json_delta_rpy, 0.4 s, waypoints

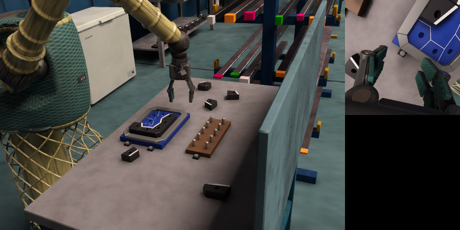R 651 8 84, -1 -3 -100, -99 -13 1, 69. Base. Camera 1035 -1237 687, -29 84 -47, 95 29 -8

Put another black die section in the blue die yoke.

{"arm": {"position": {"x": 18.7, "y": 120.3, "z": -0.1}, "rotation": {"roll": 0.9, "pitch": 0.0, "yaw": 30.6}}, "base": {"forward": -0.1, "left": 0.0, "turn_left": 0.0}}
